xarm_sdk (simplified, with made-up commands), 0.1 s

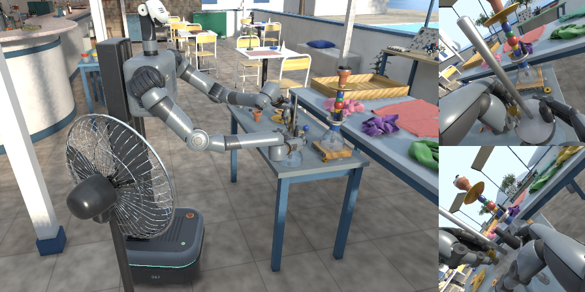R 698 28 847, -7 99 -9, 99 6 -12, 79, tips 17 -3 124, 29 100 124, 6 85 124, -16 87 121. L 689 62 893, 15 -10 -98, -68 -73 -3, 18, tips 16 -30 123, 25 -65 124, 6 -65 125, -14 -43 56. Base. Camera 456 -1365 1492, -7 89 -45, 100 8 -1
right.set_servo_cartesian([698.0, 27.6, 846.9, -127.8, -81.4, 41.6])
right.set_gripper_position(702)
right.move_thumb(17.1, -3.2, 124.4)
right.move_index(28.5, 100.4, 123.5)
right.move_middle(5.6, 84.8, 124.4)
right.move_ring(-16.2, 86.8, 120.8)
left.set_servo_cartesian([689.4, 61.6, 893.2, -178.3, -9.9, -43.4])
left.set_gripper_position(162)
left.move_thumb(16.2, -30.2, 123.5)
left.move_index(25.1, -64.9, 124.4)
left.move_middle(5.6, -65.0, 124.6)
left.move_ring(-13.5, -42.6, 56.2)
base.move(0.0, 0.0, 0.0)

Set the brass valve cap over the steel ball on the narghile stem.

right.set_servo_cartesian([698.2, 26.5, 840.9, -127.2, -81.1, 40.7])
right.set_gripper_position(566)
right.move_thumb(15.2, 15.8, 126.4)
right.move_index(27.5, 80.2, 125.6)
right.move_middle(5.6, 83.0, 124.2)
right.move_ring(-15.8, 86.6, 120.8)
left.set_servo_cartesian([690.3, 62.5, 890.0, -178.5, -10.2, -60.7])
left.set_gripper_position(32)
left.move_thumb(19.4, -55.2, 114.4)
left.move_index(24.2, -52.3, 120.4)
left.move_middle(5.6, -52.4, 119.4)
left.move_ring(-13.4, -42.3, 56.6)
